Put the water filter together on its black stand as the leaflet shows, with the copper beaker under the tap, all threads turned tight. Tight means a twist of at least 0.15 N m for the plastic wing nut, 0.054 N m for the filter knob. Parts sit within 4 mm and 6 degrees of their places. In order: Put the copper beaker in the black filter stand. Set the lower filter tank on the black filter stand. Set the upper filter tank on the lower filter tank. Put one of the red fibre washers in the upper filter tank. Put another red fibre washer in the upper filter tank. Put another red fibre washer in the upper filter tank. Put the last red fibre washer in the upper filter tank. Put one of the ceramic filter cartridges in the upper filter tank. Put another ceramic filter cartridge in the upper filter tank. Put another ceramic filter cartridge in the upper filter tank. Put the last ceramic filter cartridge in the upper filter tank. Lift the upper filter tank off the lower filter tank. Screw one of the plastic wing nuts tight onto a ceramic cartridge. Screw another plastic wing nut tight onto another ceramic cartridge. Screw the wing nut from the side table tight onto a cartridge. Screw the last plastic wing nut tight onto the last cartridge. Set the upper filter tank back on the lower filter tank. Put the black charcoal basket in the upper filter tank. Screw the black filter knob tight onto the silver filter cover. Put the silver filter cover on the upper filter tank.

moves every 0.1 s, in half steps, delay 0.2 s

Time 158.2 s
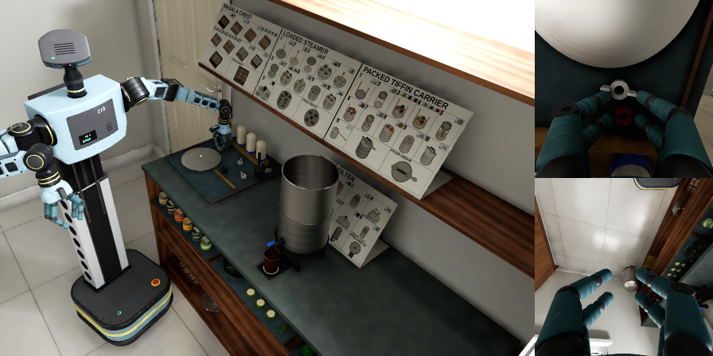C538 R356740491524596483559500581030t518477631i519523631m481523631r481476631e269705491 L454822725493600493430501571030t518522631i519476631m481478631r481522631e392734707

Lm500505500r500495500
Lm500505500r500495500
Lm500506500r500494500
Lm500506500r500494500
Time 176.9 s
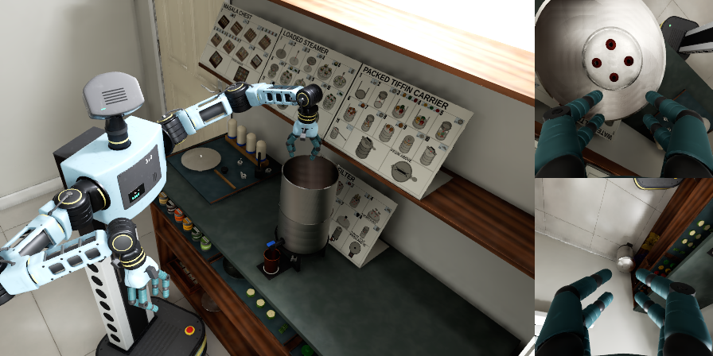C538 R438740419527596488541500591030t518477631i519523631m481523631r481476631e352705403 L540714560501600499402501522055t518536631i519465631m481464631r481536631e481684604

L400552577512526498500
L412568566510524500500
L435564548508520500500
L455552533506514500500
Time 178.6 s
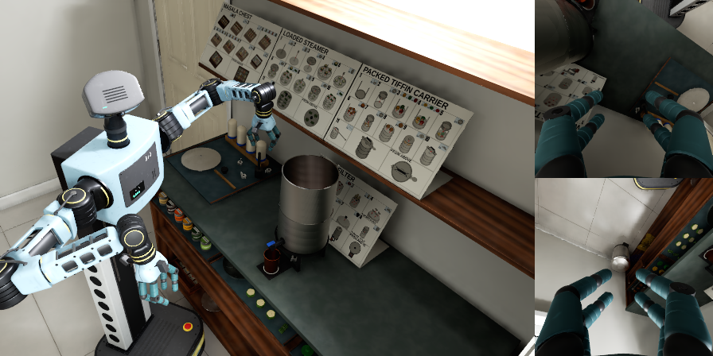C538 R445740427527596491533500594030t518477631i519523631m481523631r481476631e360705404 L505727595504599510407500537055t518536631i519465631m481464631r481536631e451700641

B486504541
B493502522
hold
hold
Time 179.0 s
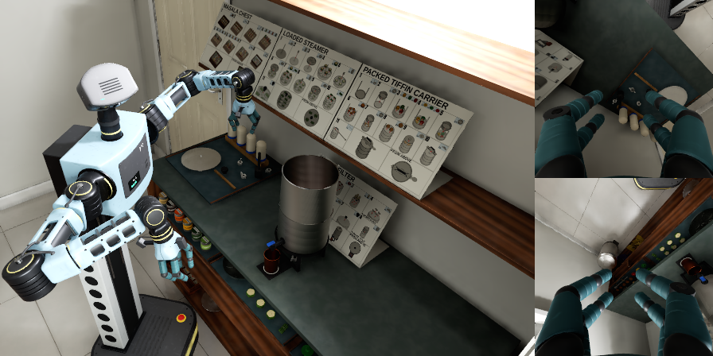C538 R453739445529596494518500598030t518477631i519523631m481523631r481476631e374705407 L486727620503599510403501522055t518536631i519465631m481464631r481536631e427699655

hold
hold
hold
hold
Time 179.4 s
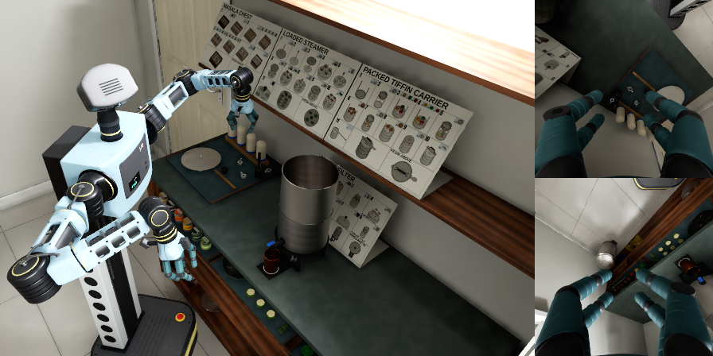C538 R454740444529596495517500599030t518477631i519523631m481523631r481476631e375705407 L486727620502599510402500521055t518536631i519465631m481464631r481536631e425699655

hold
hold
L498506500500490500500
L496514502502478500500
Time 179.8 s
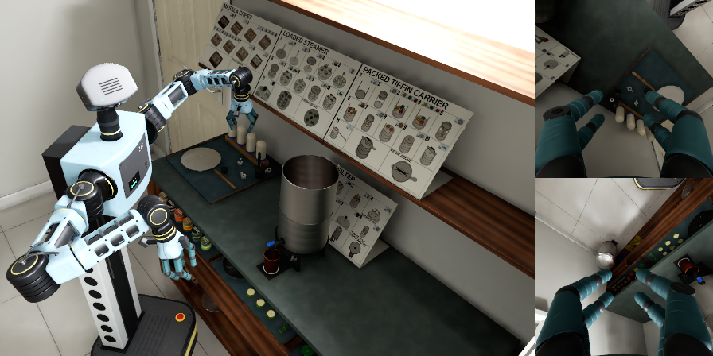C538 R454740445529596495517500599030t518477631i519523631m481523631r481476631e375705407 L485727621503599510402500521055t518536631i519465631m481464631r481536631e425699656

L492532506502458500500
L490546508504440500500
L488558508504424500500
L488564508504414500500
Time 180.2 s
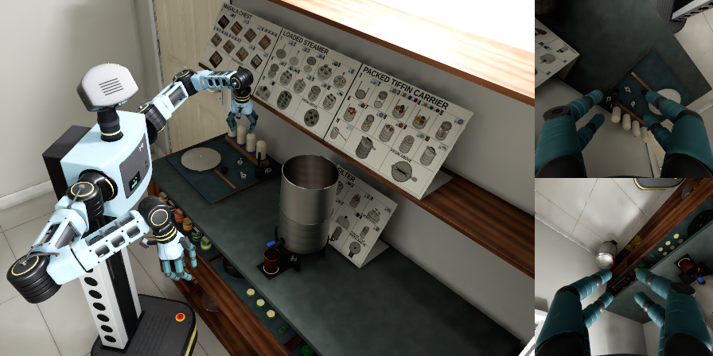C538 R454740444529596495517500599030t518477631i519523631m481523631r481476631e375705407 L485729621501599511401500511055t518536631i519465631m481464631r481536631e425700656

L488570510504406500500
L486574510506402502500
L486576512506400502500
L486576512504398504500
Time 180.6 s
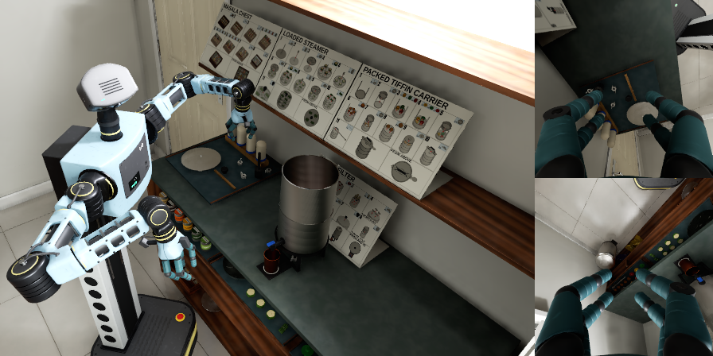C538 R454740445529596495517500599030t518477631i519523631m481523631r481476631e375705407 L484740622495599513407500464055t518536631i519465631m481464631r481536631e424702656

L486576512504398502500
L486576512502398504500
L486576512502398504500
L486574512502398504500
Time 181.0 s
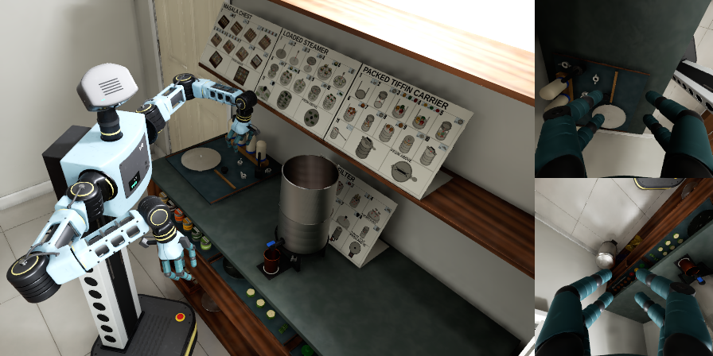C538 R454740445529596495517500599030t518477631i519523631m481523631r481476631e375705407 L482753624486599510443500418055t518536631i519465631m481464631r481536631e423705657

L486572514502402504500
L485568518500404504500
L483562524500404504500
L481556533498402504500
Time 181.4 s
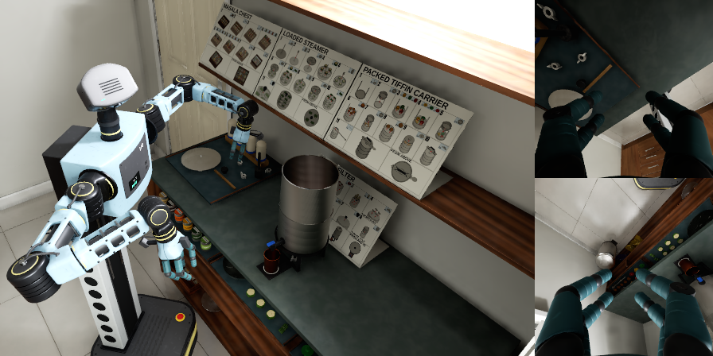C538 R454740445529596495517500599030t518477631i519523631m481523631r481476631e375705407 L479766626480598500499500400055t518536631i519465631m481464631r481536631e421707657

L479550545498400504500
Re502500498 L476544557498400502500e442520510
L474538563498400502500e436524510
L474536567496400502500
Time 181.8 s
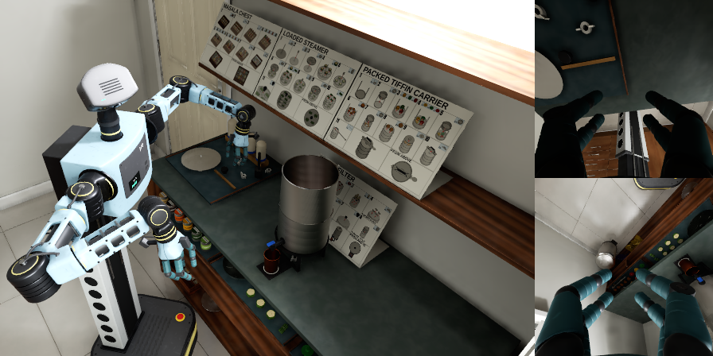C538 R454740445529596495517500599030t518477631i519523631m481523631r481476631e375705407 L477776631480597488554500416055t518536631i519465631m481464631r481536631e415709659

L472536567496398502500
L474536567496398502500
L476532567496398500500e434520498
L478530567496400500500
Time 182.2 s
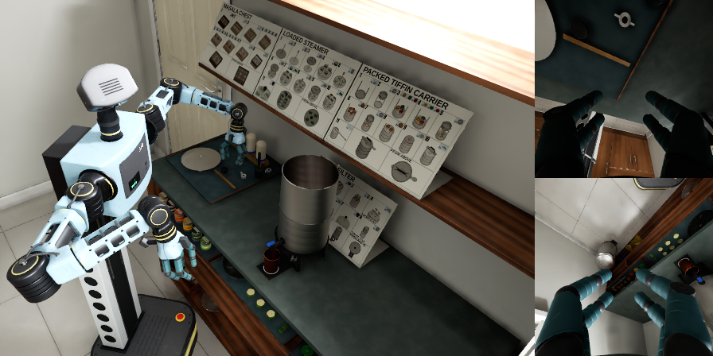C538 R454740445529596495517500599030t518477631i519523631m481523631r481476631e375705407 L473783641489597476592500460055t518536631i519465631m481464631r481536631e404712660

L486524566496404500500
L492518566496406498500
L502510568496404498500e466510495
L508504570496402496500e470510495
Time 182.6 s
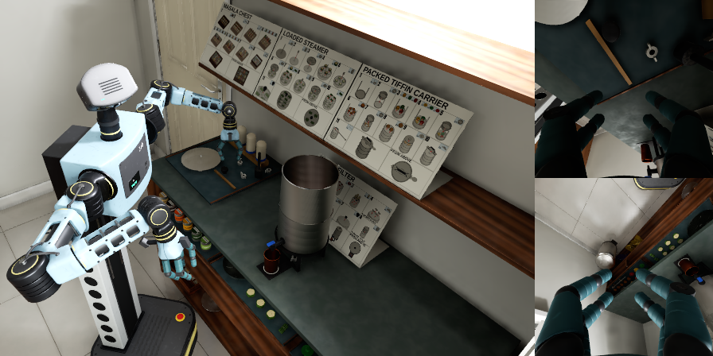C538 R454740445529596495517500599030t518477631i519523631m481523631r481476631e375705407 L470788653505596472598500518055t518536631i519465631m481464631r481536631e394715660

L512500572496400496500e476510495
L514500574498400496500e478506495
L514500574498398494500e486502498
L516500574498398494500e490500498
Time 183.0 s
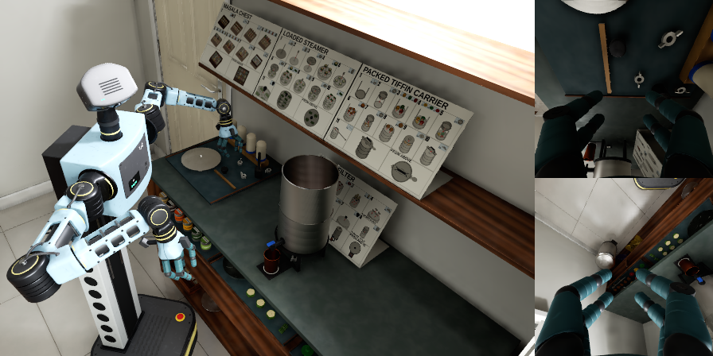C538 R454740445529596495517500599030t518477631i519523631m481523631r481476631e375705407 L472790665521595477573501569055t518536631i519465631m481464631r481536631e389717659

L516498572500398494500e496496500
L516498572500398494500e506496502
L516500568502402494500e514492504
L516500566502406494500e520492505
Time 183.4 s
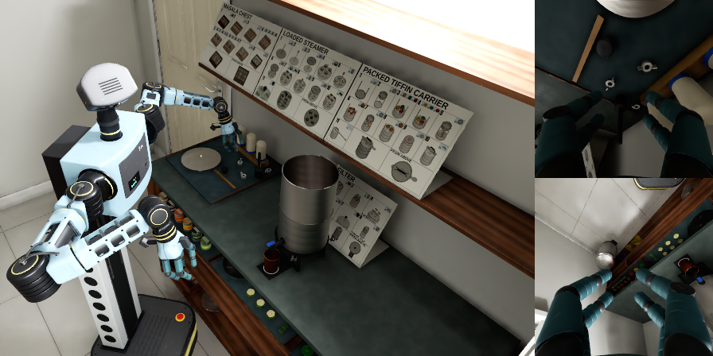C538 R454740445529596495517500599030t518477631i519523631m481523631r481476631e375705407 L475790678533594492522500598055t518536631i519465631m481464631r481536631e387717659

L514500562502412494500e524490505
L514498556502418496500e532492505
L511498544502436496500
L507498530502454498500
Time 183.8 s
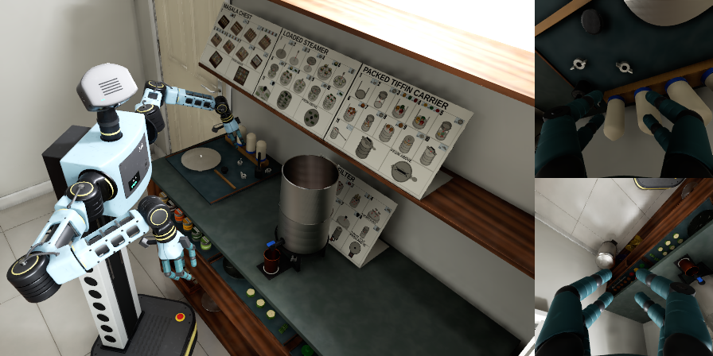C538 R454740445529596495517500599030t518477631i519523631m481523631r481476631e375705407 L478790690535593512467500594055t518536631i519465631m481464631r481536631e390715659

L502498516502474498500
L500498506
hold
hold
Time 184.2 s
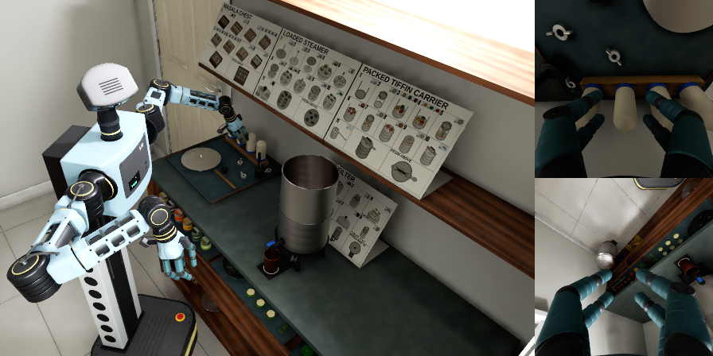C538 R454740445529596495517500599030t518477631i519523631m481523631r481476631e375705407 L479790697531592523439500579055t518536631i519465631m481464631r481536631e394714660

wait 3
L498498498
hold
hold
L506502504
L518508513
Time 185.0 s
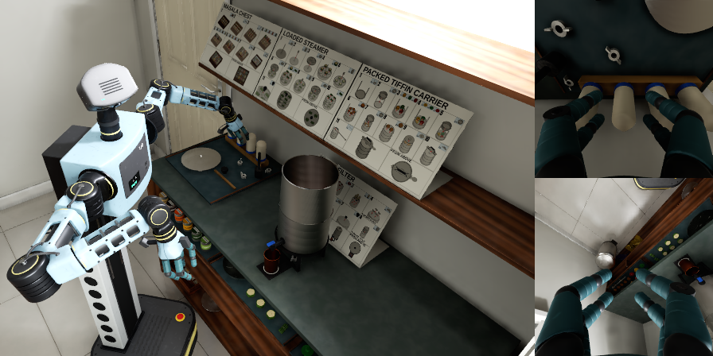C538 R454740445529596495517500599030t518477631i519523631m481523631r481476631e375705407 L479790697530592524438500578055t518536631i519465631m481464631r481536631e394714660

L535516527
L549522539
L555522546
L553520544
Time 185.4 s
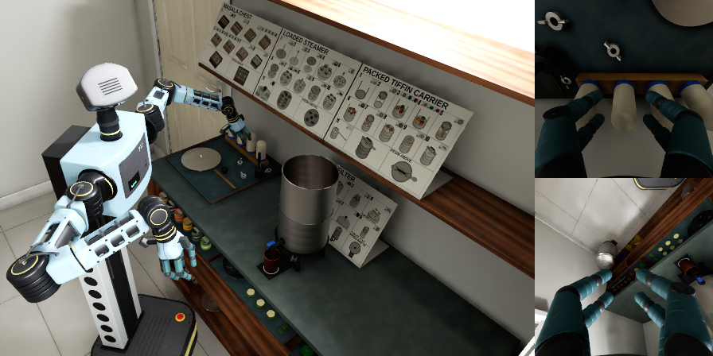C538 R454740445529596495517500599030t518477631i519523631m481523631r481476631e375705407 L483792700530592524438500578055t518536631i519465631m481464631r481536631e398714660

L541514533
L527508523
hold
hold
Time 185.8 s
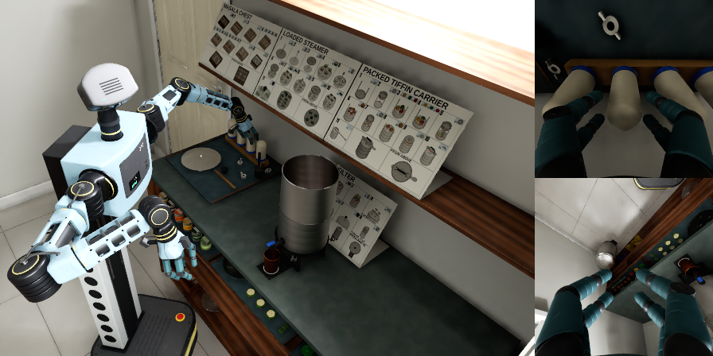C538 R454740445529596495517500599030t518477631i519523631m481523631r481476631e375705407 L492796707530592524438500578055t518536631i519465631m481464631r481536631e414712659

hold
hold
hold
Lt500495500i500505500m500505500r500495500
hold
